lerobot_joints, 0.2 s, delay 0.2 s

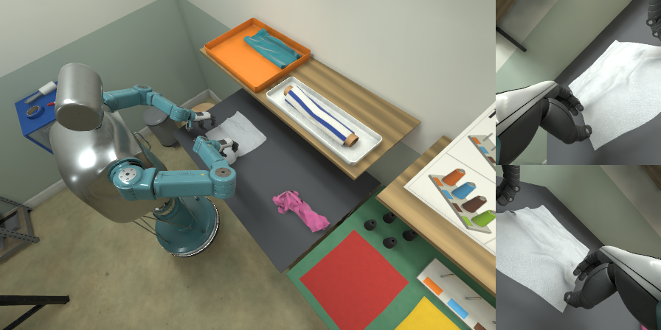R joints 83 37 -108 119 24 -76 99, 462 -121 64, 5 0 -100, 100 0 5, 36, tips 15 21 124, 21 73 126, 4 73 125. L joints 56 33 -77 116 16 -86 78, 471 99 65, 5 0 -100, -100 0 -5, 32, tips 15 -24 123, 21 -71 125, 4 -72 125. Torso joints 301. Base. Camera 250 -797 1073, 20 47 -86, 80 -59 -13
{"right_j1.pos": 82.6, "right_j2.pos": 36.8, "right_j3.pos": -108.0, "right_j4.pos": 119.3, "right_j5.pos": 24.4, "right_j6.pos": -75.7, "right_j7.pos": 99.3, "right_grip.pos": 38, "right_thumb_x.pos": 15.0, "right_thumb_y.pos": 21.2, "right_thumb_z.pos": 124.4, "right_index_x.pos": 20.9, "right_index_y.pos": 72.6, "right_index_z.pos": 125.6, "right_middle_x.pos": 4.2, "right_middle_y.pos": 72.7, "right_middle_z.pos": 125.3, "left_j1.pos": 56.5, "left_j2.pos": 32.8, "left_j3.pos": -77.1, "left_j4.pos": 115.7, "left_j5.pos": 15.8, "left_j6.pos": -85.8, "left_j7.pos": 77.5, "left_grip.pos": 33, "left_thumb_x.pos": 15.4, "left_thumb_y.pos": -24.1, "left_thumb_z.pos": 123.5, "left_index_x.pos": 20.8, "left_index_y.pos": -70.7, "left_index_z.pos": 124.8, "left_middle_x.pos": 4.2, "left_middle_y.pos": -71.5, "left_middle_z.pos": 124.8, "t1.pos": 301.4, "forward.pos": 0.0, "left.pos": 0.0, "turn_left.pos": 0.0}

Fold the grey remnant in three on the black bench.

{"right_j1.pos": 83.6, "right_j2.pos": 38.0, "right_j3.pos": -109.2, "right_j4.pos": 121.9, "right_j5.pos": 24.1, "right_j6.pos": -76.6, "right_j7.pos": 100.5, "right_grip.pos": 38, "right_thumb_x.pos": 14.9, "right_thumb_y.pos": 21.4, "right_thumb_z.pos": 124.4, "right_index_x.pos": 20.9, "right_index_y.pos": 72.5, "right_index_z.pos": 125.6, "right_middle_x.pos": 4.2, "right_middle_y.pos": 72.6, "right_middle_z.pos": 125.4, "left_j1.pos": 55.9, "left_j2.pos": 34.1, "left_j3.pos": -77.0, "left_j4.pos": 118.5, "left_j5.pos": 15.6, "left_j6.pos": -87.2, "left_j7.pos": 78.0, "left_grip.pos": 38, "left_thumb_x.pos": 15.4, "left_thumb_y.pos": -21.4, "left_thumb_z.pos": 124.1, "left_index_x.pos": 20.8, "left_index_y.pos": -72.7, "left_index_z.pos": 125.0, "left_middle_x.pos": 4.2, "left_middle_y.pos": -72.7, "left_middle_z.pos": 125.0, "t1.pos": 300.2, "forward.pos": -0.2, "left.pos": 0.0, "turn_left.pos": 0.0}
